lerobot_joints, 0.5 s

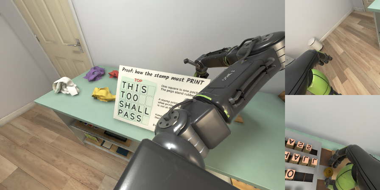R joints 45 130 -89 80 88 -44 72, 14 -815 63, 0 1 -100, -28 -96 -1, 33, tips 14 23 124, 24 71 126, 6 70 125, -10 40 61, -21 39 56. L joints 90 52 -56 100 69 -97 40, 524 268 225, 0 0 -100, -100 0 0, 96, tips 15 12 123, 21 -106 124, 4 -106 125, -13 -107 122, -28 -104 102. Torso joints 307. Base. Head -60 40. Camera 62 -75 466, 38 -66 -65, -87 -50 0
{"right_j1.pos": 44.6, "right_j2.pos": 130.3, "right_j3.pos": -89.4, "right_j4.pos": 80.4, "right_j5.pos": 87.9, "right_j6.pos": -44.0, "right_j7.pos": 71.8, "right_grip.pos": 34, "right_thumb_x.pos": 14.0, "right_thumb_y.pos": 22.7, "right_thumb_z.pos": 124.4, "right_index_x.pos": 23.8, "right_index_y.pos": 70.6, "right_index_z.pos": 125.6, "right_middle_x.pos": 6.0, "right_middle_y.pos": 70.0, "right_middle_z.pos": 125.3, "right_ring_x.pos": -10.1, "right_ring_y.pos": 40.5, "right_ring_z.pos": 61.3, "right_little_x.pos": -21.2, "right_little_y.pos": 38.7, "right_little_z.pos": 55.5, "left_j1.pos": 90.0, "left_j2.pos": 51.7, "left_j3.pos": -55.8, "left_j4.pos": 100.0, "left_j5.pos": 69.1, "left_j6.pos": -96.9, "left_j7.pos": 40.2, "left_grip.pos": 100, "left_thumb_x.pos": 15.1, "left_thumb_y.pos": 12.0, "left_thumb_z.pos": 123.1, "left_index_x.pos": 21.1, "left_index_y.pos": -105.7, "left_index_z.pos": 124.2, "left_middle_x.pos": 4.0, "left_middle_y.pos": -106.2, "left_middle_z.pos": 125.3, "left_ring_x.pos": -12.5, "left_ring_y.pos": -106.9, "left_ring_z.pos": 121.5, "left_little_x.pos": -28.1, "left_little_y.pos": -104.4, "left_little_z.pos": 102.2, "t1.pos": 307.4, "forward.pos": 0.0, "left.pos": 0.0, "turn_left.pos": 0.0, "pan.pos": -60.3, "tilt.pos": 40.2}

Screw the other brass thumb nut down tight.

{"right_j1.pos": 72.4, "right_j2.pos": 134.1, "right_j3.pos": -92.6, "right_j4.pos": 72.4, "right_j5.pos": 106.6, "right_j6.pos": -42.7, "right_j7.pos": 0.1, "right_grip.pos": 34, "right_thumb_x.pos": 14.3, "right_thumb_y.pos": 23.2, "right_thumb_z.pos": 124.4, "right_index_x.pos": 23.7, "right_index_y.pos": 70.9, "right_index_z.pos": 125.6, "right_middle_x.pos": 5.9, "right_middle_y.pos": 70.0, "right_middle_z.pos": 125.5, "right_ring_x.pos": -9.8, "right_ring_y.pos": 40.3, "right_ring_z.pos": 65.5, "right_little_x.pos": -21.6, "right_little_y.pos": 39.0, "right_little_z.pos": 59.1, "left_j1.pos": 90.0, "left_j2.pos": 51.7, "left_j3.pos": -55.9, "left_j4.pos": 100.0, "left_j5.pos": 69.0, "left_j6.pos": -97.0, "left_j7.pos": 40.3, "left_grip.pos": 100, "left_thumb_x.pos": 15.1, "left_thumb_y.pos": 12.0, "left_thumb_z.pos": 123.1, "left_index_x.pos": 21.1, "left_index_y.pos": -105.7, "left_index_z.pos": 124.2, "left_middle_x.pos": 4.0, "left_middle_y.pos": -106.2, "left_middle_z.pos": 125.3, "left_ring_x.pos": -12.5, "left_ring_y.pos": -106.9, "left_ring_z.pos": 121.5, "left_little_x.pos": -28.1, "left_little_y.pos": -104.4, "left_little_z.pos": 102.2, "t1.pos": 307.3, "forward.pos": -0.1, "left.pos": -0.1, "turn_left.pos": 0.0, "pan.pos": -60.1, "tilt.pos": 40.1}
